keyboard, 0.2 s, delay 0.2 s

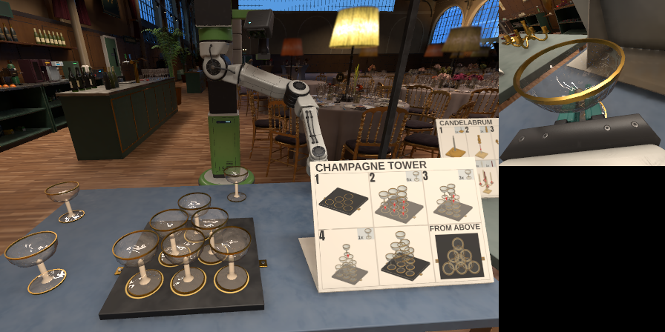R 399 442 720, 65 34 -68, -73 0 -69, 15. Base. Camera 487, 0 38 92, 100 1 0

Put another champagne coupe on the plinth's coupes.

> a31 r23 s10 e2 x15
